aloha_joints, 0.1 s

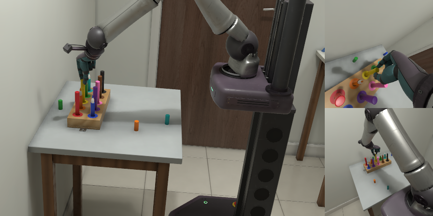R joints -14 47 -10 86 -46 42 102, 640 -32 136, 1 -4 -100, 50 -87 4, 8, tips 15 32 124, 15 64 125, 7 45 63, -10 41 56, -22 42 51. Torso joints 701. Base. Camera 344 1515 790, -1 -90 -44, -100 -3 8
[-0.251, 0.822, -0.177, 1.499, -0.807, 0.739, 1.782, 0.08, 0.015, 0.032, 0.124, 0.015, 0.064, 0.125, 0.007, 0.045, 0.063, -0.010, 0.041, 0.056, -0.022, 0.042, 0.051, 0.701, 0.000, 0.000, 0.000]

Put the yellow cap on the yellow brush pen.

[-0.229, 0.795, -0.166, 1.480, -0.789, 0.764, 1.731, 0.12, 0.015, 0.028, 0.124, 0.015, 0.066, 0.125, 0.007, 0.044, 0.066, -0.010, 0.040, 0.058, -0.022, 0.041, 0.053, 0.701, 0.000, 0.000, 0.000]
